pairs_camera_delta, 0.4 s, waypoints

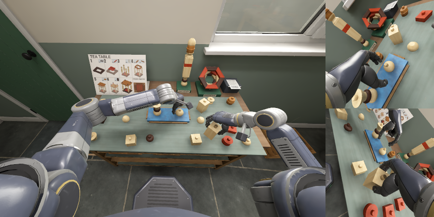R 268 106 568, 0 63 78, -68 -57 46, 46, tips 15 16 124, 24 77 125, 7 77 125, -10 40 58, -21 40 53. L 86 -2 654, 2 61 79, -53 68 -51, 60, tips 15 -10 125, 24 -84 125, 6 -84 125, -10 -40 65, -22 -39 59. Base. Camera 635, 0 -62 -78

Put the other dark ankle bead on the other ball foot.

R: position x=-68 y=-77 z=-2 rotation rx=+0.2 ry=+7.4 rz=+9.1 grip=-15 thumb thumb_x=+2 thumb_y=+25 thumb_z=-5 index index_x=-1 index_y=-14 index_z=-3 middle middle_x=+0 middle_y=-13 middle_z=-4 ring ring_x=-1 ring_y=+1 ring_z=-2 little little_x=+0 little_y=+1 little_z=-2 | L: position x=-67 y=+40 z=-47 rotation rx=-0.8 ry=-0.4 rz=+0.2 grip=+1 thumb thumb_x=+0 thumb_y=+0 thumb_z=+0 index index_x=+0 index_y=-1 index_z=+0 middle middle_x=+0 middle_y=+0 middle_z=+0 ring ring_x=+0 ring_y=+0 ring_z=+1 little little_x=+1 little_y=+0 little_z=+0 | base forward=+0 left=+0 turn_left=+0.0
